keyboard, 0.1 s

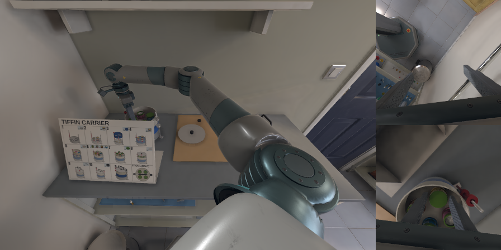R -320 456 568, 0 100 0, -56 0 83, 55. L -496 272 -369, 0 100 0, -71 0 -70, 128. Base. Head -45 41. Camera 1465, 0 66 75, 100 0 0

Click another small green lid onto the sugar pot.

R> d1 r8
